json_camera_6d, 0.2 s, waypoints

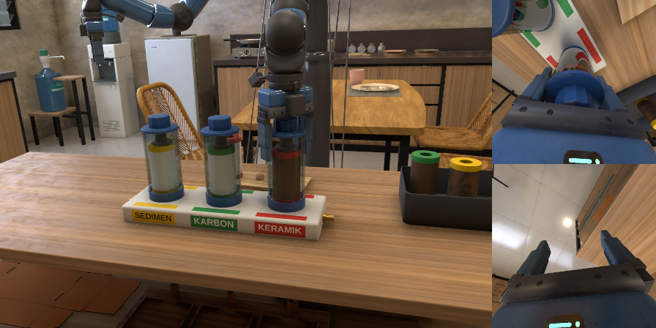R -497 -352 1454, 4 95 32, 39 28 -88, 94. L 78 -27 851, 4 95 32, 89 -17 42, 78. Base. Camera 409, -4 -95 -32
{"right": {"position": [-0.497, -0.352, 1.454], "rotation": [0.922, -0.157, 0.354, 0.386, 0.283, -0.878], "gripper": 0.094}, "left": {"position": [0.078, -0.027, 0.851], "rotation": [-0.452, -0.269, 0.851, 0.892, -0.174, 0.418], "gripper": 0.078}, "base": [0.000, 0.000, 0.000]}

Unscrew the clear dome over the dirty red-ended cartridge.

{"right": {"position": [-0.497, -0.352, 1.454], "rotation": [0.922, -0.157, 0.354, 0.386, 0.283, -0.878], "gripper": 0.094}, "left": {"position": [0.079, -0.027, 0.849], "rotation": [-0.807, -0.159, 0.569, 0.590, -0.278, 0.758], "gripper": 0.068}, "base": [0.000, 0.000, 0.000]}
